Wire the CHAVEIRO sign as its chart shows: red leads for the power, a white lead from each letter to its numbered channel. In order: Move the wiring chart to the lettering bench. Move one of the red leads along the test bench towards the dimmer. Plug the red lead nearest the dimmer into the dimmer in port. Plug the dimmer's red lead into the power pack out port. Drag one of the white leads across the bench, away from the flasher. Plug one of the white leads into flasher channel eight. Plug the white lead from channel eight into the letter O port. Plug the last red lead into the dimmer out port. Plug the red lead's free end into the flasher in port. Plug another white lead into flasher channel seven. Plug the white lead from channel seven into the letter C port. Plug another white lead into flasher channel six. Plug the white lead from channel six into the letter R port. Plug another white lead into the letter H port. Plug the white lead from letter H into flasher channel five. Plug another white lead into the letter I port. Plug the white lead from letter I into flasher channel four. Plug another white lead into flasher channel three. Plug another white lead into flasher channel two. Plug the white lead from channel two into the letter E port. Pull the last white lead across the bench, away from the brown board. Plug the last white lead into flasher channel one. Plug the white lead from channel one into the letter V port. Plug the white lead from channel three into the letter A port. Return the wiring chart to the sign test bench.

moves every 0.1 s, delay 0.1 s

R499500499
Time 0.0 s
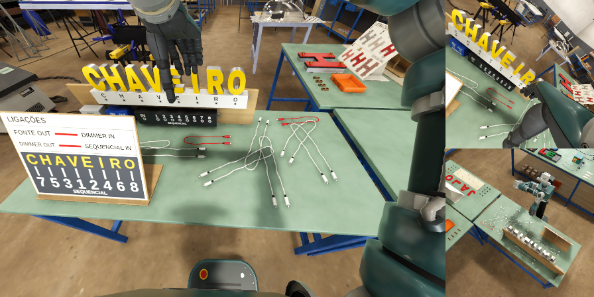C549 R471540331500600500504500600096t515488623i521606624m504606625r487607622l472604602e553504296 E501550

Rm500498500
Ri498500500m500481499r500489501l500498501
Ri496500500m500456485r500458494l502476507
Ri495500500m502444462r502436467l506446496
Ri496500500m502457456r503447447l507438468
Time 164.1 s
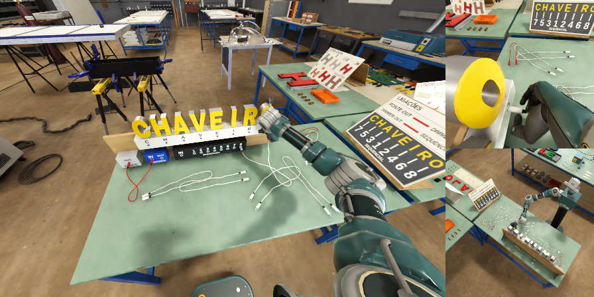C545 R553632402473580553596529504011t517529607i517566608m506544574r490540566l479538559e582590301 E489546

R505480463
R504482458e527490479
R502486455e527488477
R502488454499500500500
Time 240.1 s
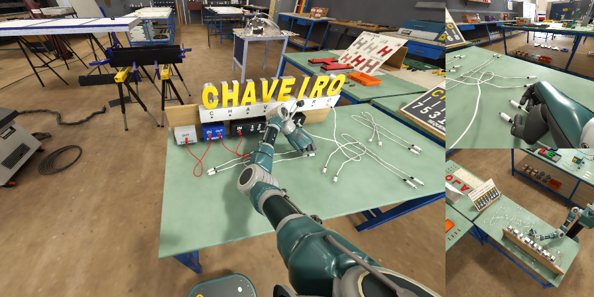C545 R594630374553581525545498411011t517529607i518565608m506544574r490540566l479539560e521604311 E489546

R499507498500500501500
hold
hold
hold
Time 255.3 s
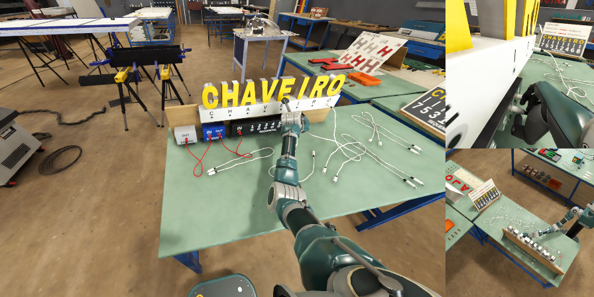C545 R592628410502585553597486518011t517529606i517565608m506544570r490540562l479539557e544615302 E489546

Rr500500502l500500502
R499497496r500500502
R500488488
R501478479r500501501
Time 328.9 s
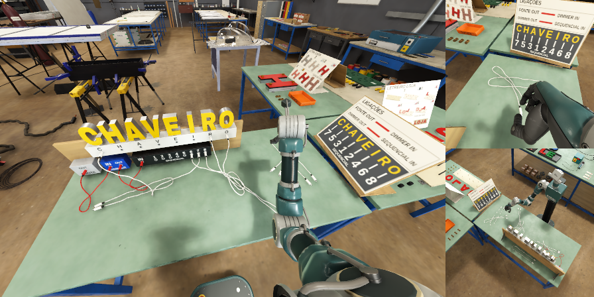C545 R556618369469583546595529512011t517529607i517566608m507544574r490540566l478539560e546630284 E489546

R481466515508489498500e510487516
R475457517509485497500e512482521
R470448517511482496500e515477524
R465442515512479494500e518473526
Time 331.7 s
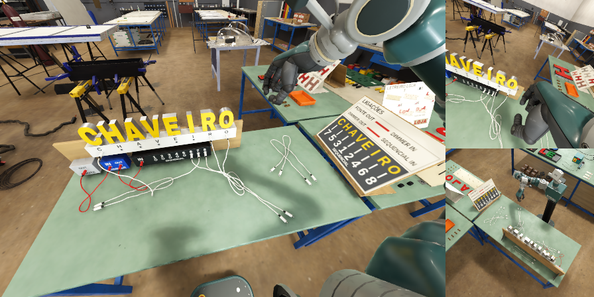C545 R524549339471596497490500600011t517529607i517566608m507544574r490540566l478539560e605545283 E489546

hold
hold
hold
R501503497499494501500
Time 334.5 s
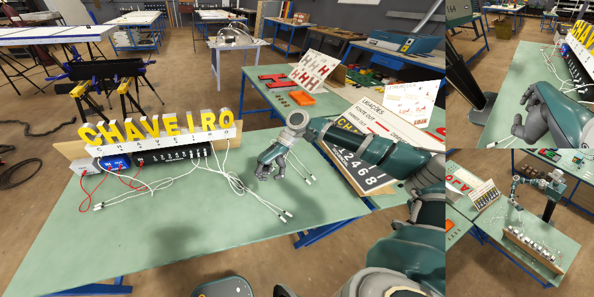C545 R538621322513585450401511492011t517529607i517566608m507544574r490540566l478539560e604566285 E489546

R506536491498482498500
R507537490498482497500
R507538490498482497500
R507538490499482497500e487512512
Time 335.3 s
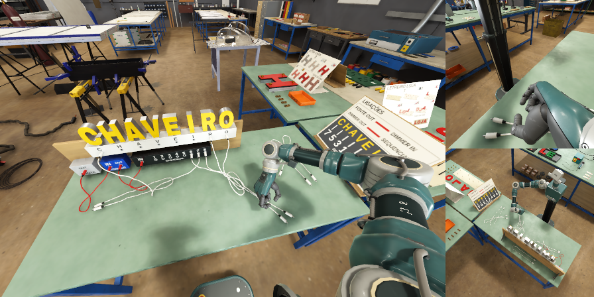C545 R547653314544580460419515443011t517529607i517566608m507544574r490540566l478539560e594577295 E489546

R509527491500494499500
R506516494
hold
R499500499501500500500
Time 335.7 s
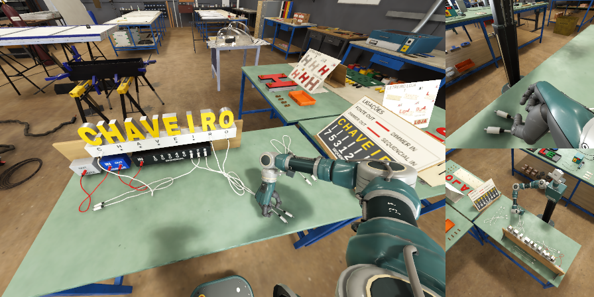C545 R550663311548579463424515436011t517529607i517566608m507544574r490540566l478539560e592582296 E489546

hold
R500499499
R505499495
R511500491
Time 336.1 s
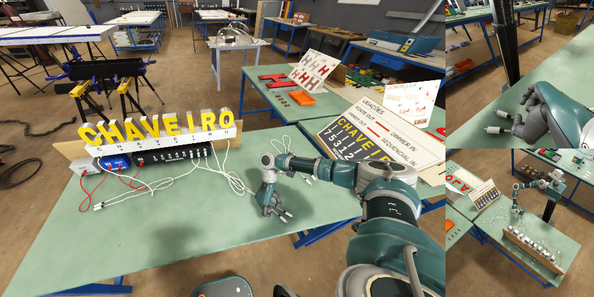C545 R550663311548580463425516436011t517529607i517566608m507544574r490540566l478539560e592582296 E489546

R515502489501501500500
R515505489
R511509491500502500500
R506512494
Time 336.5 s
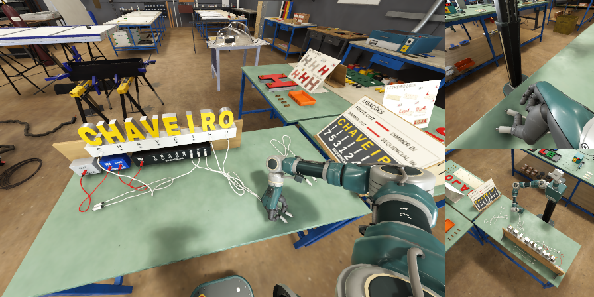C545 R556665307547580463424516437011t517529607i517566608m507544574r490540566l478539560e596581292 E489546

R502513498
R500511498
R500506498
hold
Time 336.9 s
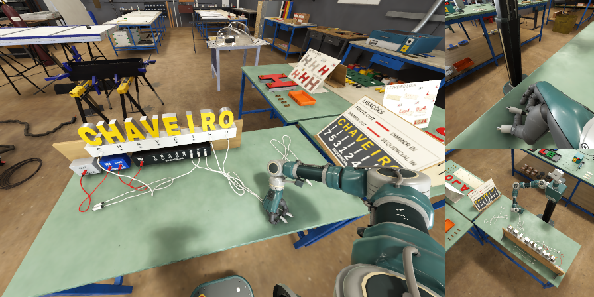C545 R557669306547580462423516438011t517529607i517566608m507544574r490540566l478539560e596583291 E489546

R500501499
hold
Rt500503500i500497500
R500502499t501505500i501495500
Ri501495500
R500503499t500503500i501495500
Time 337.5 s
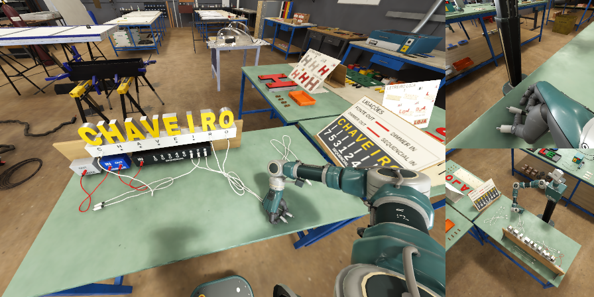C545 R557670306546580463423515438007t517531607i518563608m507544574r490540566l478539560e596583291 E489546

Ri501495500
R500499499i500495500
R500495499500501498500t500502500i500495500
R500489499t500503500i500495500
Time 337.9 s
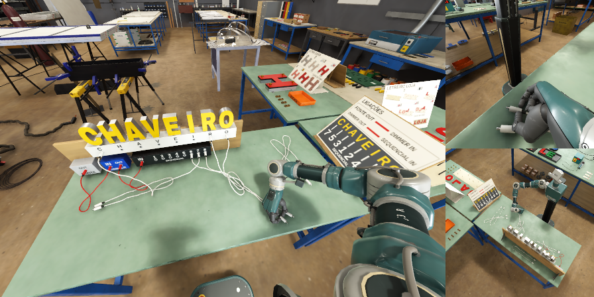C545 R557670307546581463423515438001t517534607i519557608m507544574r490540566l478539560e596583291 E489546

R499483499t500501498i500498498m500500499
R499477498t501504497i501496496m500500497r500501498l501501498e506487498
R499474498t501507495i502494494r500500497
R499483499t501507496i501494496m500500497l501501497
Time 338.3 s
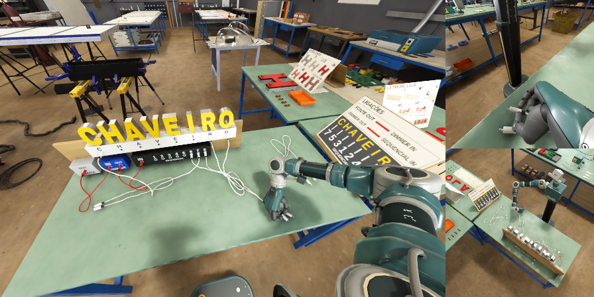C545 R558663306547580463423516439001t517534607i519556608m507544573r490540566l479539560e598580290 E489546

R499494499t500508496i501492497m500500497r500500497l501500497
Rm500500497r500500497
Rm500500497r500500497l500500498
Ri502492495m500500497r500500497l500500498
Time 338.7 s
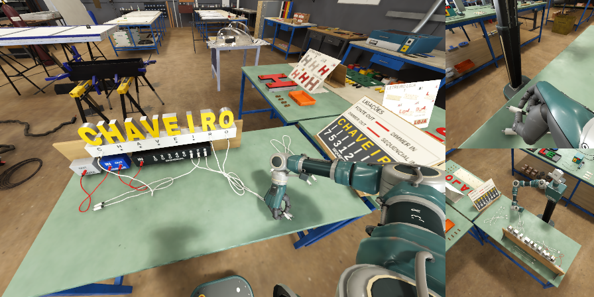C545 R558659306547580462423516439001t518534607i518556609m507544569r490540562l479540556e599578289 E489546

Rm500500497l500500498
R500500499m500500497r500501497l500501498
Rm500500497l500501498
hold
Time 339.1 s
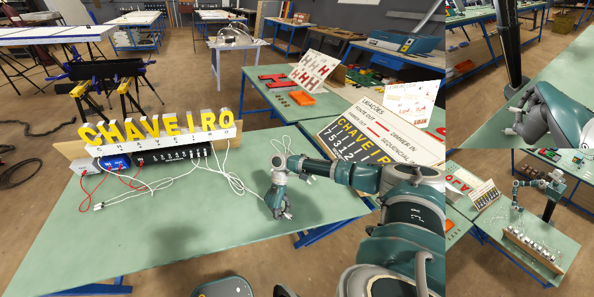C545 R558659306547580462423516439001t517534607i519556609m507544566r490540559l479540553e599578289 E489546

hold
Rm500501498r500501499l500501499 B500502500
B500505500
B500511500
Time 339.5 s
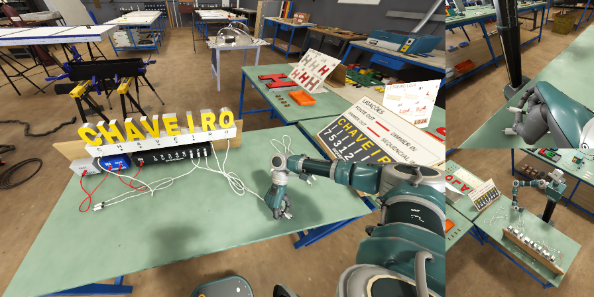C545 R558659306547580462423516439001t517534607i519556609m507544563r490541557l478541552e599578289 E489546

Rr499501499 B500517500
B500523500
B500529500
R499500499 B500534499
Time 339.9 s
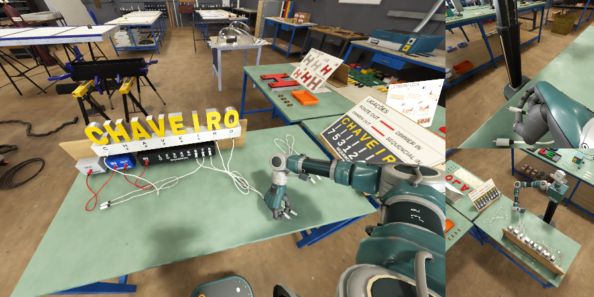C545 R557659306547580462423516439001t517534607i519556609m507545562r490542556l478542551e600578290 E489546

B500539499
B500544499
B500549500
B500553500
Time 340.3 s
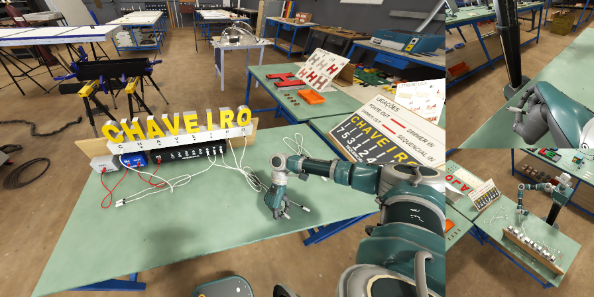C545 R557659306547580462423516439001t517534607i519556609m507545562r490542556l478542551e601578290 E489546

B500557499
B500560499
B499563499
B499566499
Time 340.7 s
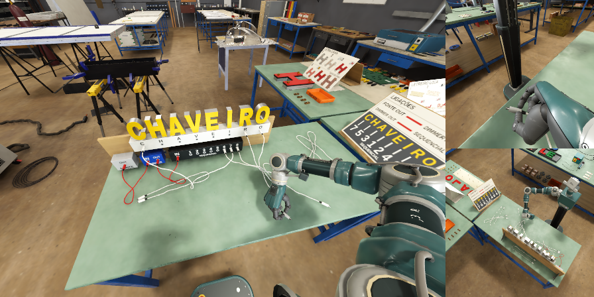C545 R557659306547580462423516439001t517534607i520556608m507545562r490542556l478542551e602578290 E489546

B500569499
B500571499
B500573499
B500574499
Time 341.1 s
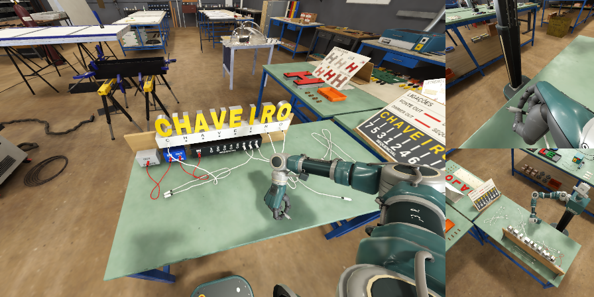C545 R558659306547580462423516439002t518534607i520556608m507545562r490542556l478542551e602578290 E489546

B500575499
B500575499
B500574499
Rt501509495r500501499 B500573499
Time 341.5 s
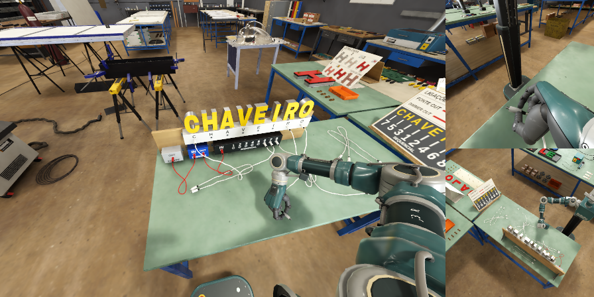C545 R558659306547580462423516439002t518534607i520556608m507545562r490542556l478542551e603578290 E489546

B500572499
B500571499
B499569500
B499566500
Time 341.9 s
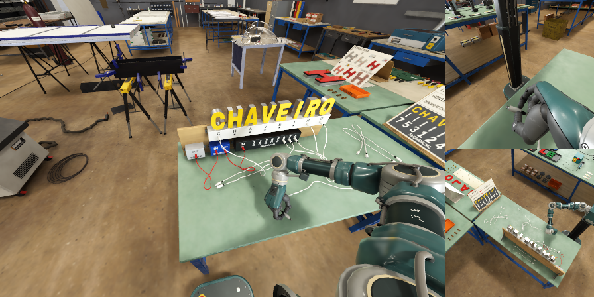C545 R558659306547580462423516439001t518534607i520556608m507545562r490543556l478542551e603578290 E489546

B500563499
B500560499
B500557499
B500552499
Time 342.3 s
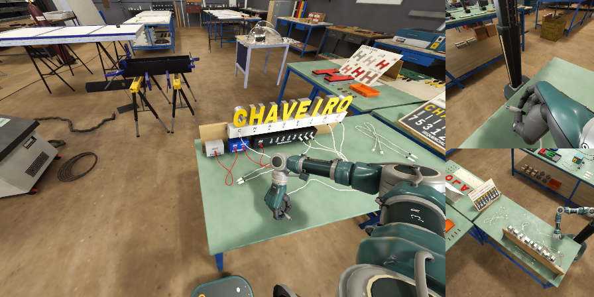C545 R558659306547580462423516439001t518534607i520556608m507545562r490543556l478542551e602578290 E489546

B500548499
B500543500
B500538500
B500533499
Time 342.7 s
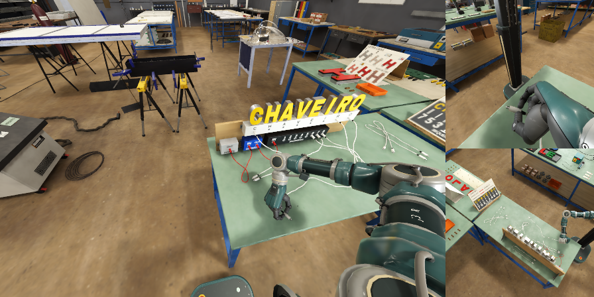C545 R558659306547580462423517439001t518534607i520556608m507545562r490543556l478542551e601578290 E489546

B500528499
B500522500
B500516500
B500511500
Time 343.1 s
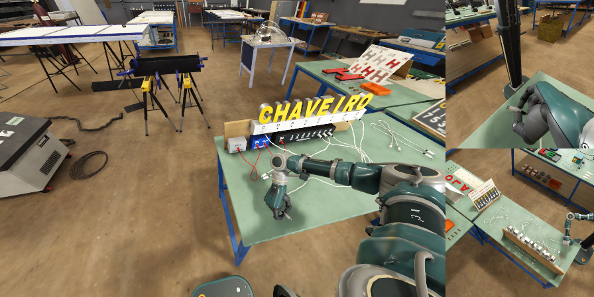C545 R558659306547580462423517439001t518534607i520556608m507545562r490543556l478542551e600578290 E489546

hold
hold
hold
hold
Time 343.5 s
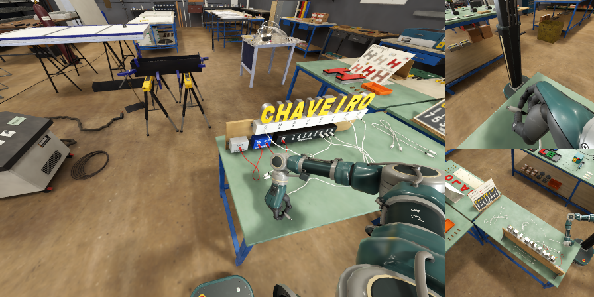C545 R558659306547580462423516439001t518534607i520556608m507545562r490543556l478542551e599578289 E489546

hold
R499493501500505500500
R501488505500511500500
R503488507501515499500
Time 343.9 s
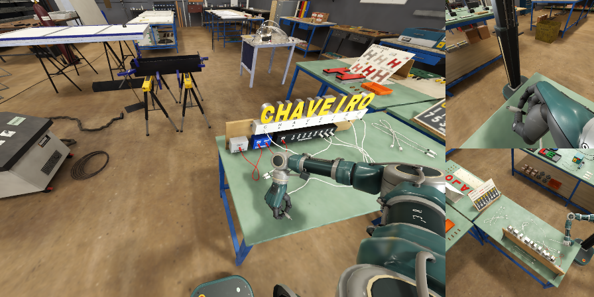C545 R558657307545580460420516443001t518534607i520556608m507545562r490543556l478542551e599577289 E489546

R503490508501517499500
R504491509500518499500
R503492510500518500500
R504492510500519500500
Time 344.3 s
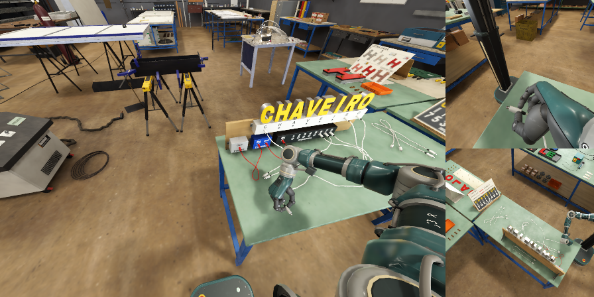C545 R559653311534580450408518465001t518534607i520556608m507545562r490543556l478542551e602575286 E489546

R504493511500519499500
R504493512500519499500
R504493511500518499500
R504493512501518499500
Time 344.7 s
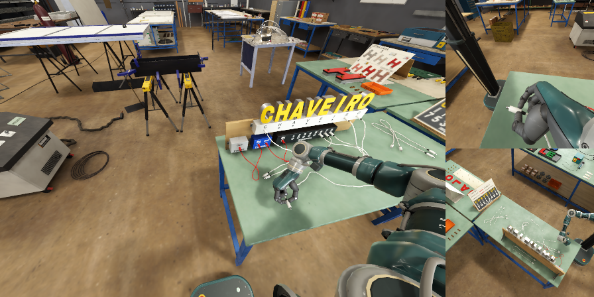C545 R561651316520579442402519492001t518534607i520556608m507545562r490543556l478542551e605573282 E489546

R504494512501519499500
R505494512500519500500
R505494512500519500500
R504494512500518499500
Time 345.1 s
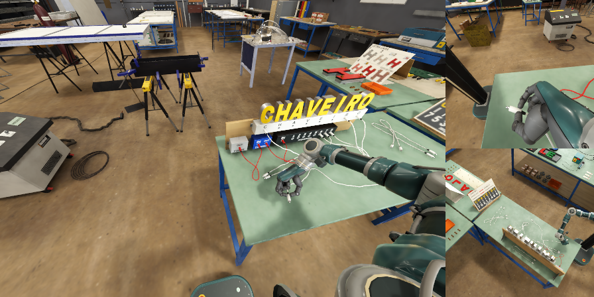C545 R562648321504579439404519519001t518534607i520556608m507545562r490543556l478542551e607571278 E489546

R504495512500518499500
R504495513500519499500
R504494513500519500500
R505494513500518500500
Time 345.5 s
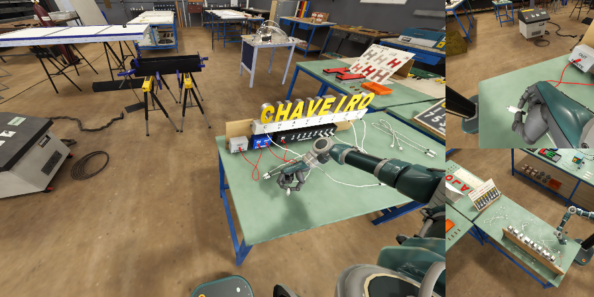C545 R564646327488579440413521545001t518534607i520556608m507545562r490543556l478542551e609570275 E489546

R504495513500518499500
R504495513500519499500
R504494513500519500500
R504495513500519500500
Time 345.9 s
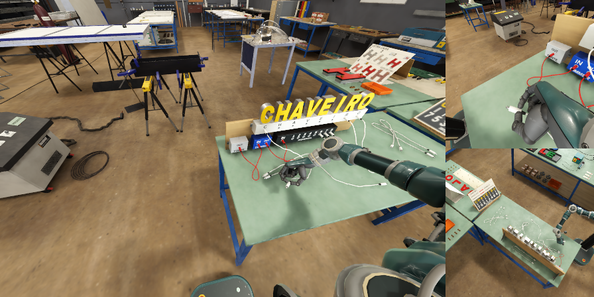C545 R565644333472579445429522567001t518534607i520556608m507545562r490543556l478542551e610568272 E489546

R505495513500519499500
R504495513499518499500
R504495513499518500500
R504495514500519500500
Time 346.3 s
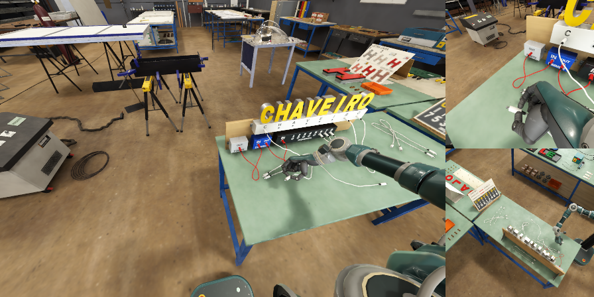C545 R567642340459579454450523584001t518534607i520556608m507545562r490543556l478542551e612566269 E489546

R504495513500519500500
R503495513500519500500
R503496514500518500500
R504496514500518500500
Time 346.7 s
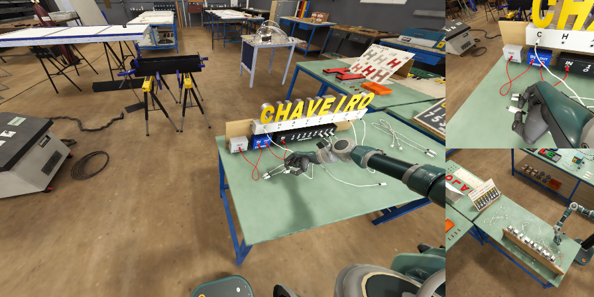C545 R569641347448578467476524594001t518534607i520556608m507545562r490543556l478542551e613564266 E489546

R504495514499519500500
R503495514499519500500
R503495514500518500500
R503495514500518500500
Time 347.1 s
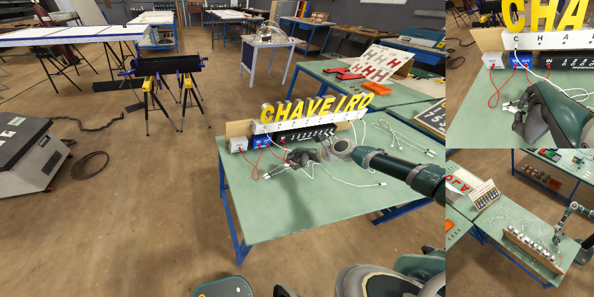C545 R571639354440578481502525597001t518534607i520556608m507545562r490543556l478542551e613563264 E489546

R503496514499519500500
R502496514499519500500
R502496515499519500500
R502496515500519501500
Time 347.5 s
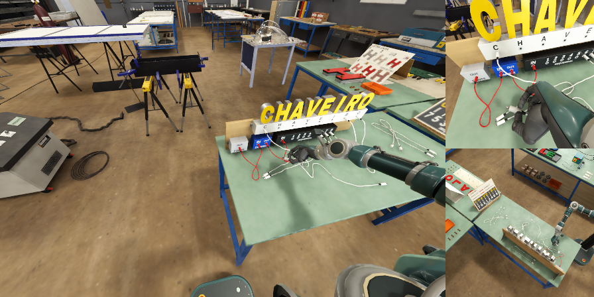C545 R573638362438578498529526592001t518534607i520556608m507545562r490543556l478542551e613563264 E489546

R501496515500519501500
R502496515499519501500e498500509
R502496515499519500500e497499510
R501496516499518500500
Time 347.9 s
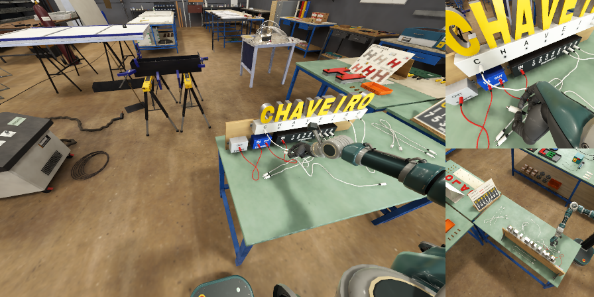C545 R574637369439578514553527580001t518534607i520556608m507545562r490543556l478542551e613563266 E489546

R501497515499518501500
R502496516500519501500
R502497516500519500500
R501497516499519500500
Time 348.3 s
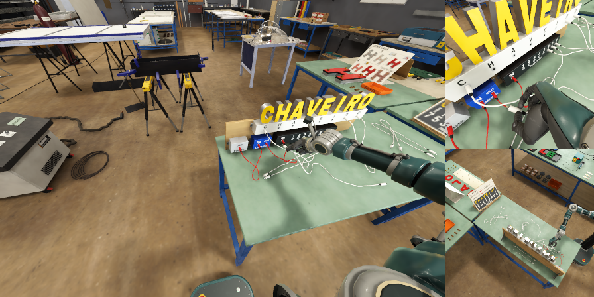C545 R576635378444577530573528563001t518534607i520556608m507545562r490543556l478542551e611564271 E489546

R501497516499518501500
R500497510500512501500
hold
hold
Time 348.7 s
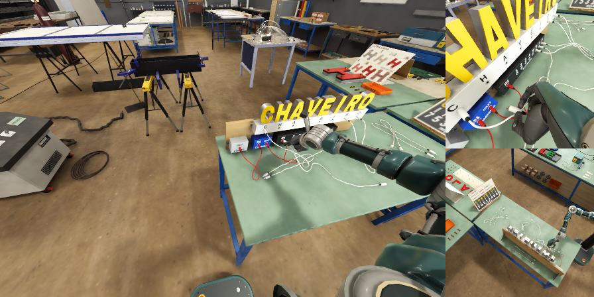C545 R577634383451577541584529546001t518534607i520556608m507545562r490543556l478542551e608566276 E489546

hold
R499499500500501499500
R499499507500507500500
R500498515500514501500
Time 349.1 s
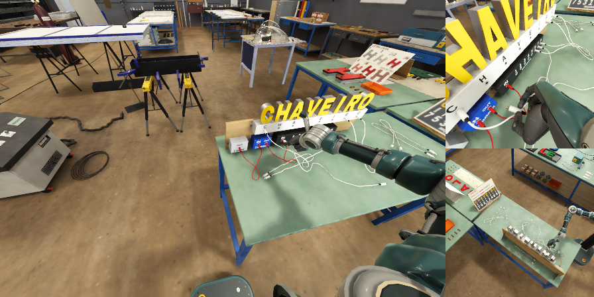C545 R577634384452577542585529544001t518534607i520556608m507545562r490543556l478542551e608566277 E489546

R499498518499517501500
R499497519499516500500
R498497520500512500500
R497497521500508500500e484503521
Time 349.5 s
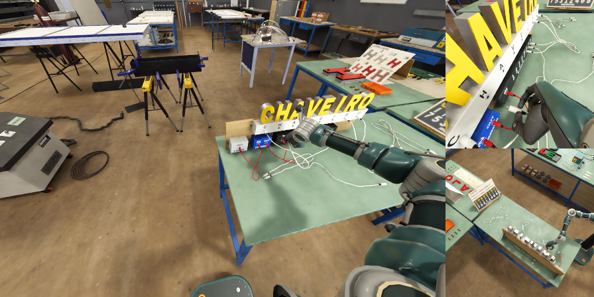C545 R578634393462577551593530523001t518534607i520556608m507545562r490543556l478542551e603569285 E489546

R498498513e489500515
R499498504
hold
R499499498
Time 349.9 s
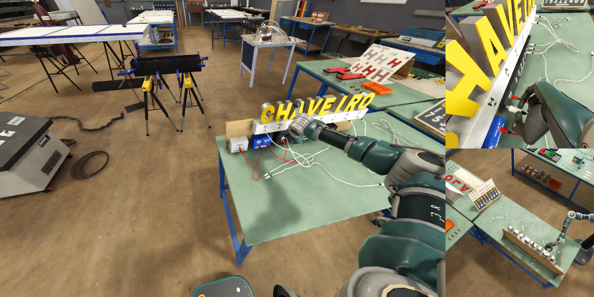C545 R578633398465577553594530519001t518534607i520556608m507545562r490543556l478542551e600569291 E489546

hold
R498499500
R498497504498500499500
R497495507497499499500
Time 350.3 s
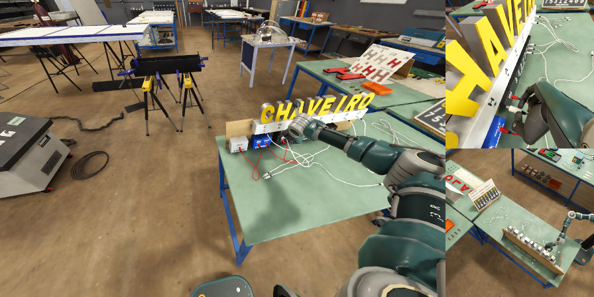C545 R578633398465578552594530519001t518534607i520556608m507545562r490543556l478542551e599569291 E489546

R495496510497498499500
R496497509497499499500
R497498505
hold
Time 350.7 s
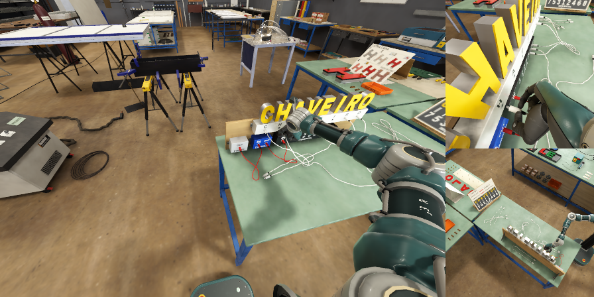C545 R577632402465581548594530519001t518534607i520556608m507545562r490543556l478542551e596569295 E489546

hold
hold
hold
R499499499
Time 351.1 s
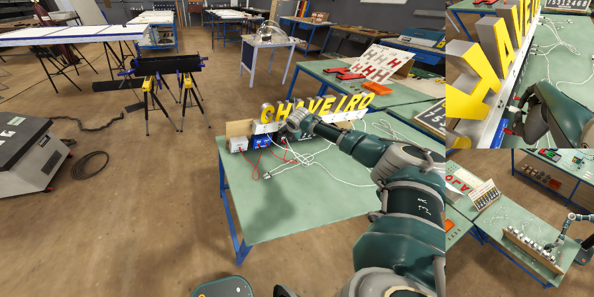C545 R577632402465581548594530519001t518534607i520556608m507545562r490543556l478542551e595569296 E489546

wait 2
R498498500
R497498503
R497498505
R498499505
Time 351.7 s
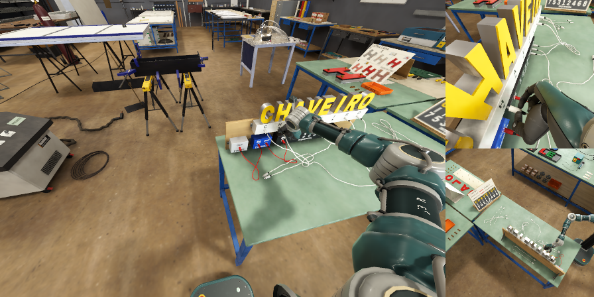C545 R576632403465581548594530519001t518534607i520556608m507545562r490543556l478542551e595569297 E489546

hold
R498499501
hold
hold
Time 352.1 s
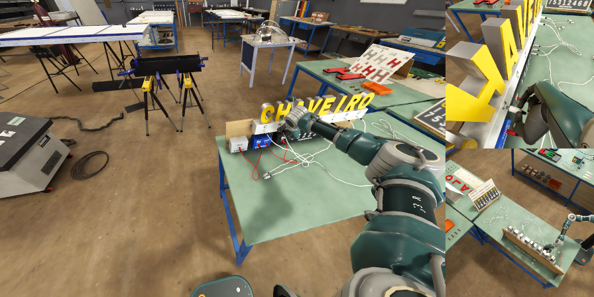C545 R576632405465581548594530518001t518534607i520556608m507545562r490543556l478542551e593570298 E489546

hold
hold
R498498499497501499500t502511494i501490494m500500501r500500501
R497497500495503499500t503518490i502484490m500500502
